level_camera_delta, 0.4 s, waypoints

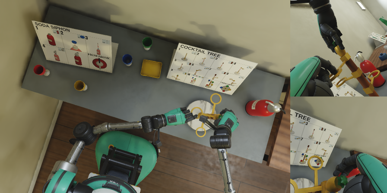R 354 1050 -37, 0 100 0, 72 0 69, 31, tips 15 23 124, 24 69 125, 5 69 124, -10 42 56, -22 42 51. L 227 1128 -35, 69 71 15, -69 71 -16, 40, tips 15 -9 124, 15 -84 125, 7 -44 74, -10 -40 66, -21 -39 59. Base. Camera 1414, 1 100 6, 100 -1 0

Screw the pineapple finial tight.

R500500501501396500509t500496500i500505500m501505501r500498508l500498505 L500500501500500500499t500500500i500500500m500501499r500500499l500500500 B500500500
